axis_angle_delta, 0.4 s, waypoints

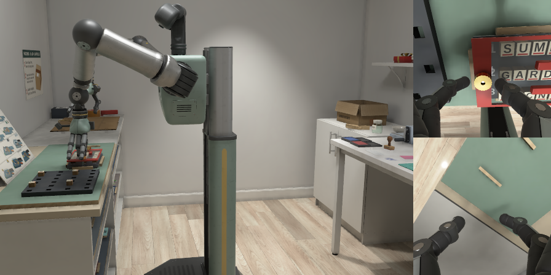R 467 -394 188, -1 0 -100, 73 69 -1, 48, tips 0 -33 145, 23 103 129, 0 32 146, -23 103 129. L 451 73 75, 0 1 -100, -12 -99 -1, 34, tips 0 27 145, 23 -103 129, 0 -25 146, -23 -100 131. Base. Camera 216 1772 454, -15 -97 -19, -99 16 0

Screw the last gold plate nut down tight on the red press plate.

right position: 0.0 0.1 0.0; rotation: -0.97 0.07 0.24 0.1; gripper: 4.8; thumb: 0.0 -0.1 0.0; index: 0.0 0.0 0.0; middle: 0.0 0.1 0.0; ring: 0.0 0.0 0.0
left position: 0.0 0.0 0.0; rotation: 0.01 -0.01 1.00 51.3; gripper: 3.4; thumb: 0.0 0.0 0.0; index: 0.0 0.0 0.0; middle: 0.0 -0.1 0.0; ring: 0.0 -0.3 -0.3
base: 0.0 0.0 0.0
